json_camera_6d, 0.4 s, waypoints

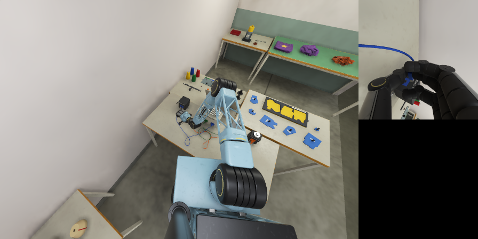R -9 -70 1299, -57 -40 71, -31 -70 -64, 6, tips 0 -34 179, 30 -19 147, 0 -5 166, -30 -22 139. Base. Camera 1210, 0 -53 -85
{"arm": {"position": [-0.009, -0.070, 1.299], "rotation": [-0.759, 0.590, -0.277, -0.309, -0.701, -0.643], "gripper": 0.006, "thumb": [0.000, -0.034, 0.179], "index": [0.030, -0.019, 0.147], "middle": [0.000, -0.005, 0.166], "ring": [-0.030, -0.022, 0.139]}, "base": [0.000, 0.000, 0.000]}

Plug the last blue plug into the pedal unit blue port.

{"arm": {"position": [-0.020, -0.109, 1.391], "rotation": [-0.793, 0.501, -0.347, -0.146, -0.709, -0.690], "gripper": 0.000, "thumb": [0.000, -0.025, 0.177], "index": [0.030, -0.019, 0.147], "middle": [0.000, -0.018, 0.158], "ring": [-0.030, -0.022, 0.138]}, "base": [0.000, 0.000, 0.000]}
